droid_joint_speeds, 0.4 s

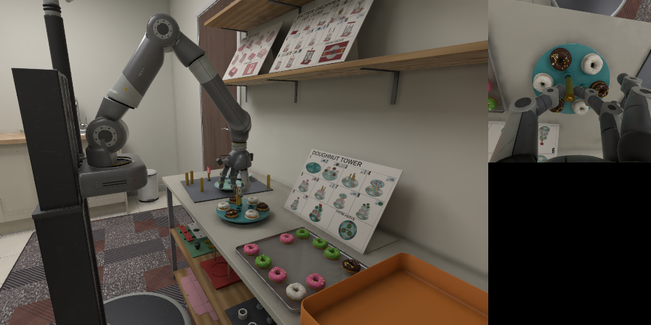R joints 10 26 -7 120 -1 41 -129, 504 -109 883, 0 5 -100, -7 100 5, 13, tips 0 -20 175, 30 94 176, 0 16 178, -30 94 176. Torso joints 740. Base. Camera 52 -991 1246, 46 85 -24, 88 -48 0

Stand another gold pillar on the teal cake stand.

[0.01, 0.03, 0.01, 0.00, 0.01, -0.03, 0.00, 1.00, 0.000, 0.000, 0.000, 0.000, 0.000, 0.000, 0.000, 0.000, 0.000, 0.000, 0.000, 0.000, 0.000, 0.000, 0.000, 0.000]
